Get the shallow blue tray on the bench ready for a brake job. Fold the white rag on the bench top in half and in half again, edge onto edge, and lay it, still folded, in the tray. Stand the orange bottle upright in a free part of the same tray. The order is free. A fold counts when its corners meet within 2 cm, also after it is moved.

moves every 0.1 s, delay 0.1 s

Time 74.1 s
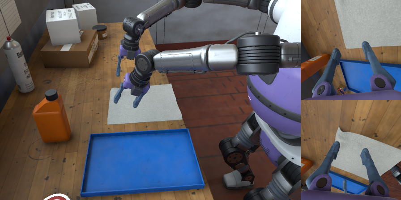C537 R474643484486599491598515514060e544568535 L478643434467592519594531513060e560568382

R530495501502500490500 L537497509501499478500
R522496500501500492500 L529498508501499482500
R514498500500500494500 L519499506501500488500
R506499500
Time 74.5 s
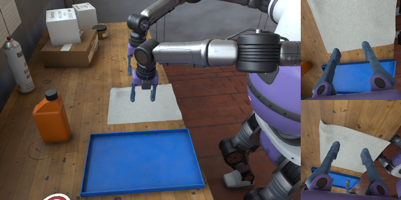C537 R484641484498600493599503514060e544565538 L491641437492598520599505514060e560568384

L502500500500500498500
hold
R500500500
R501503500 L499503500
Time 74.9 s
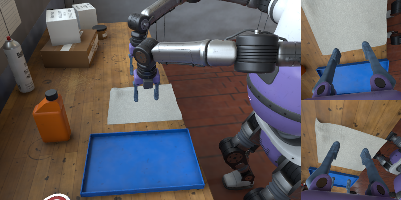C537 R486641484501600493599500514060e545565538 L493641438497598520599500514060e560569385

R501509500 L499509499
R500517500501501500500 L499516497499501500500
R500525500 L499523496498502500500
R501529501500501500500 L499528496498502500500
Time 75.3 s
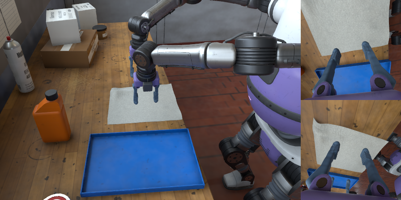C537 R486645484501600493599500513060e544567538 L492645437498598520599500514060e560571386

R502530501500502500500 L499529495499502500500
R501527500500502500500 L498526495499502500500
R501520500500501500500 L499519496
R501515501 L500514498499501500500
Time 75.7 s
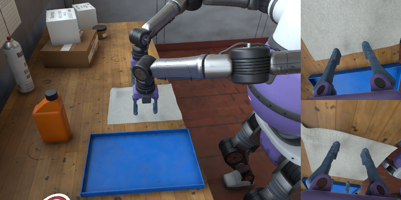C537 R487658484501600493599500511060e544574536 L492657435499598518599500511060e560580389

R500512500 L500513499
R500511500 L500511501
R500506500 L499506500
L500505500500500500500
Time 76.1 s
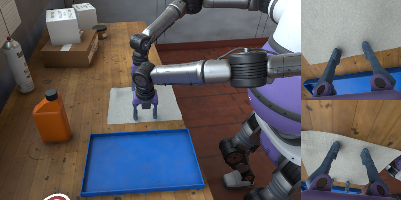C537 R487662484500600493599500510060e544577535 L492662434498599517600500510060e561584392

hold
hold
R500506500500500500490 L500505501500500500490
R500505501500500499490 L500505501500500500490
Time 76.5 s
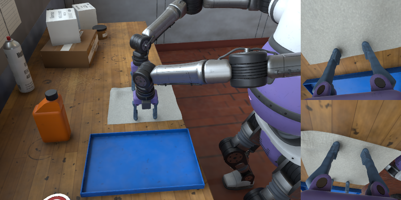C537 R487662484500600494599500510060e544577534 L492662434498599517600500510060e561583392

R500505501500500499490 L499505501500500500490
R500506501500500500490 L499506501500500500490
hold
hold
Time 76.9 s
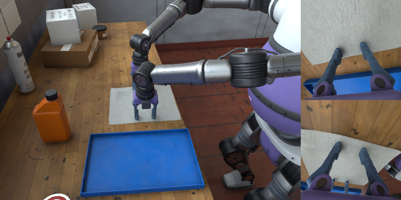C537 R487662484500600494599500510050e544577535 L492662435498599517600500510046e561584392

hold
R501506500500500499504
hold
hold
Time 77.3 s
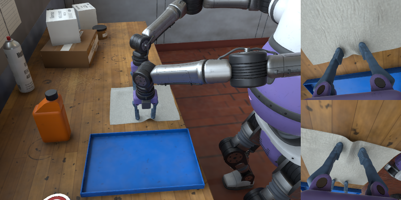C537 R487662484501600494599500510044e544577534 L492662435498599517600500510044e561584392

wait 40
R500506500500500500490 L500506500500500500490
R500506500500500500490 L500506499500500500490
R501506499500500499490 L500506499500500500490
R500506500499500499490 L499506500500500500490
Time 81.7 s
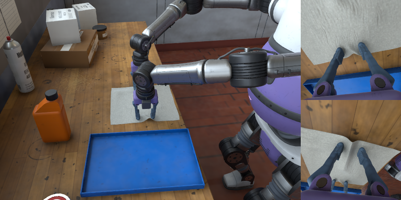C537 R487663484500600494599500510034e544577534 L492662435498599517600500510034e561584392

R500506500499500500490 L499507500500500500490
R501507500500500500490 L500506500500500500490
R500506500500500499490 L500507499501500500490
R500507500500500499490 L499506500501500500493
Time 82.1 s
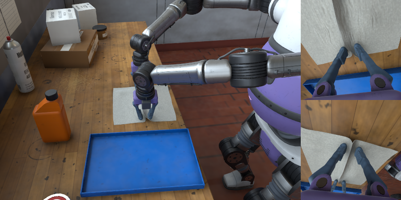C537 R487663484500600493599500510024e544577535 L492663435498599517600500510015e561584392

R500506501500500500493 L499506500500500500493
R500506500500500500493 L500505500500500500495
hold
R500505500500500499495 L500505499
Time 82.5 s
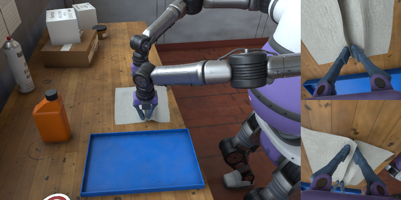C537 R487663484500600494599500510004e544577534 L492663435498598517600501510002e561584391

hold
hold
hold
R501495500 L501496499
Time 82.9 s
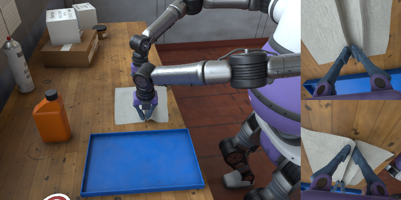C537 R487663484501600494599500510002e544577534 L492663435498598517600501510002e561584391

R502485500 L501485500500500499500
R501471500 L501471500
R502462501 L502462500500499499500
R505460501499500500500 L506461501
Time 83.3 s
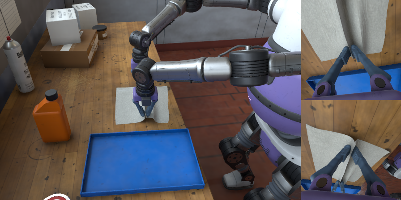C537 R487654484501600493599500510002e544571538 L492654434498598517600500510002e560576387

R509462501 L510463502
R512463502 L513463502500499500500e502466484
R515465503500499500500e507476514 L517464502
R521471503 L524471503500499499500
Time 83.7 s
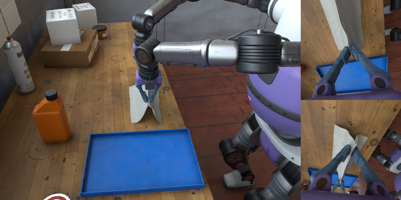C537 R492637485501600492599500511002e547561544 L497637435498599517599500511002e561561379

R528479504500498499500 L530479505500499499500
R533488506 L535487505500499499500
R535493506500499499500 L538493506500499499500
R537497505500499500500 L539497506500499499500
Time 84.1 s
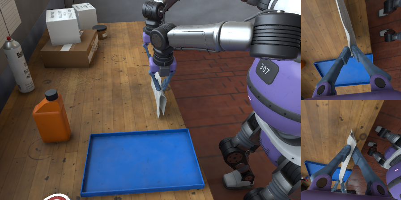C537 R505629487501600493599500513002e552555554 L511629437498599517599500513002e565551370

R537500505 L538500506500499500500
R537506506500499499500 L538505506
R535510506 L536510505
R528510504 L528510504500500499500
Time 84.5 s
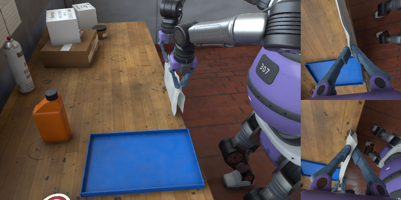C537 R519629489501600493599500514002e556554561 L526629440497599517599500514002e567546367

R519507502 L519507503
R509504501 L510504501
R503502501
hold
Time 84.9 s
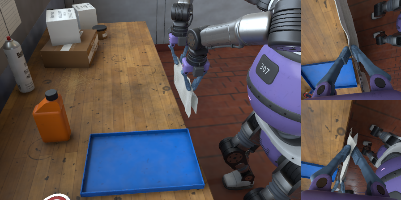C537 R528632490501600493599500514002e559555565 L535632441498599517599499514002e568545366

hold
hold
hold
hold
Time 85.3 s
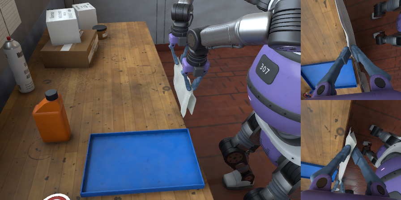C537 R529633490502600493599499514002e559555565 L535632441498599517599499514002e568545366

hold
hold
hold
hold
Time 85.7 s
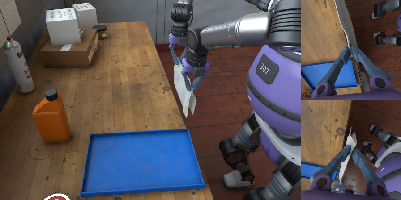C537 R529633490502600493599499514002e559555565 L535632441498599517599499514002e568545366

hold
hold
hold
hold
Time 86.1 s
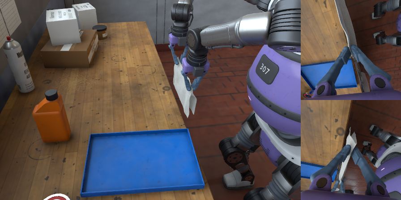C537 R529633490502600493599499514002e559555565 L535632441498599517599499514002e568545366

hold
hold
hold
hold
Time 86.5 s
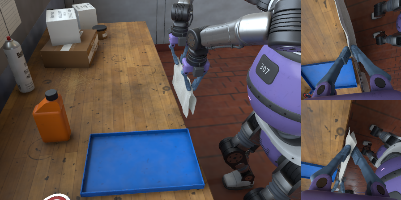C537 R529633490502600493599499514002e559555565 L535632441498599517599499514002e568545366

hold
hold
hold
hold
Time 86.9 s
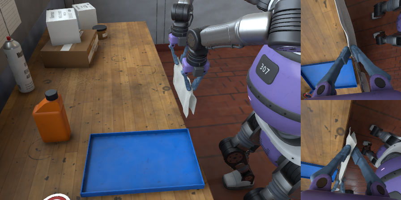C537 R529633490502600493599499514002e559555565 L535632441498599517599499514002e568545366

hold
hold
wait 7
R499501500 L500501500
R498507500 L498508500
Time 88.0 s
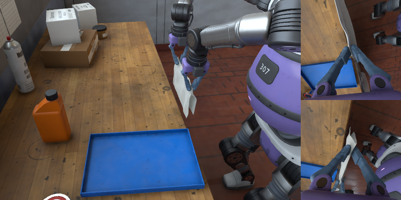C537 R529633490502600493599499514002e559555565 L535632441498599517599499514002e568545366

R495514499501500501500e495501493 L495515500
R486517498501500500500 L488518499
R478517497501500499500 L479517497501500499500e494515506
R473515496500500498500 L473515496501500498500
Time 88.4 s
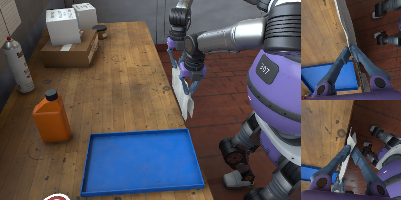C537 R525638490502600494599499514002e556556562 L533638441498599517599499514002e566549367

R471512495500500498500 L471513495500500497500
R470512495500500498500 L471512495
R471513496500500498500 L471513495500500499500
R471515496501500498500 L471515496501500498500
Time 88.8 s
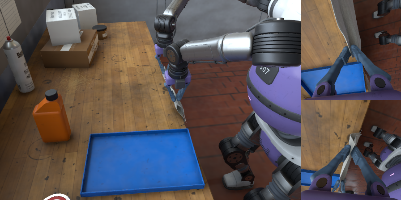C537 R511645488506600494599495514002e550563552 L518645438503598518599495514002e562560372

R472516496501500499500 L472516496
R473517496500500499500 L473517496500499498500
R473518497500500498500 L473518496500500498500
R475520497500500498500 L474520497500500498500
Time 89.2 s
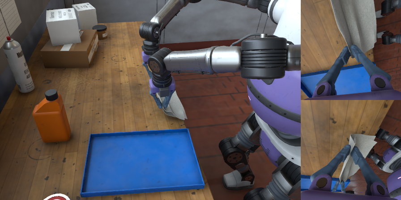C537 R500651486509599495599492514002e546568544 L507651437506598518599491515002e561569377

R477521496501500498500 L476521496500500498500
R483517497501500498500 L482517497500500498500
R489512498500500499500 L489512498500499498500
R495506500500500499500 L495506499
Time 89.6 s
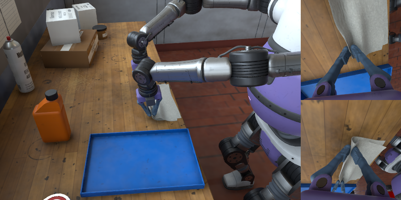C537 R490660484514599495598487514002e543578531 L497660435511598519598486514002e561584394

L498502500
R500500500
hold
hold
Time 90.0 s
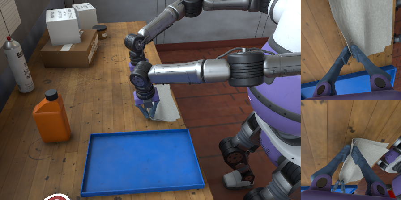C537 R489661484515599495598486514002e543578530 L496661435511598519598486515002e562585396

R494500499499500506513 L495500499499501506513
R489499499498500512533 L490499498499501512533
R488499499498500514500 L488498497499500514500
R487499498498500514540 L487499498498500513533
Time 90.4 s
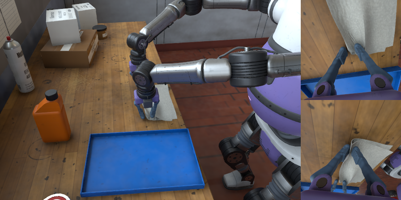C537 R486661484503600494599498514014e543577533 L493661435500598518599498514034e561582391

R486499498498500513529 L486500498498500513500
R487498498498500512514 L487497498499500513510
R494489499498500508500 L494489498499500508500
R502479500 L502480499500500502500
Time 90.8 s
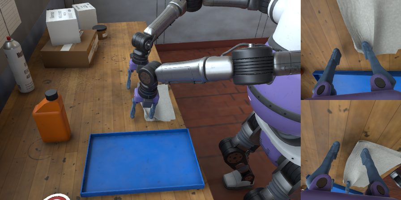C537 R481659483484598491597518514060e544573538 L488659434481597515598517514060e560575384

R511471503500500498500e504478510 L510471498500500498500
R519468505501500495500 L518468496501500496500e502471482
R529475509502500492500 L528474493501500492500e504473480
R536485511502500489500 L534484491501500489500
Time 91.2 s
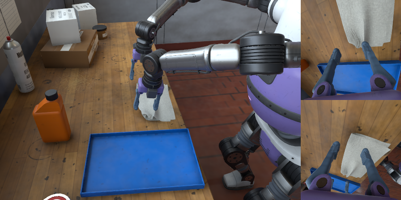C537 R487647485488599491598513514060e546566542 L494647432484598516598513514060e561567378

R531491510501500490500 L529491493502500490500
R522494506501500493500 L520494495502500492500
R512498503 L511497497
R503500501500500498500
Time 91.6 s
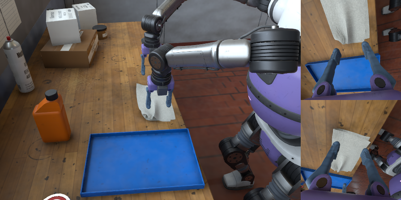C537 R499643488499600493599501514060e549562549 L505643429497598518599501514060e563561370

hold
hold
R500500500 L499503502502503500503
L499505503504507500503
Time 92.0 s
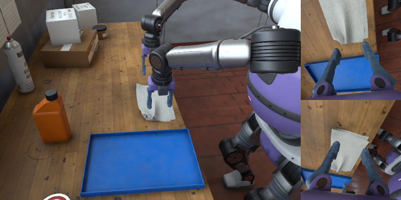C537 R499643488501600493599500514060e549562549 L505643430497598518599500513060e563561370

L498507503506511500500
L497509504507513500500
L497509505508514500500
L498509505508514500500
